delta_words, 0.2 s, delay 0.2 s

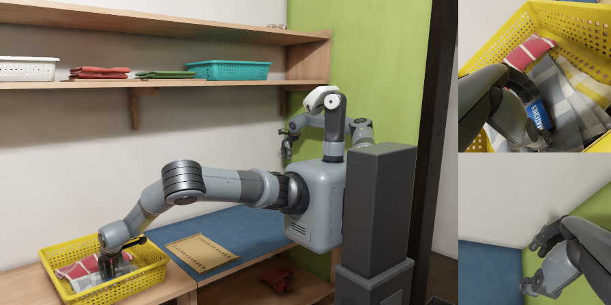R 311 388 1759, 0 100 0, -14 0 99, 45, tips 17 16 124, 26 78 124, 6 78 125, -15 78 121. L -387 620 985, 1 100 -1, 54 -1 -84, 60, tips 16 -7 124, 27 -84 125, 6 -83 125, -15 -78 122. Base. Camera 663, 0 20 98, 100 2 0

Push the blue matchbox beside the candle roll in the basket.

Rt500500500i501501500m500500500r500500500 L right 1 up 1 near 2 open 17t501507500i500491500m500490500r499485499 B500500500
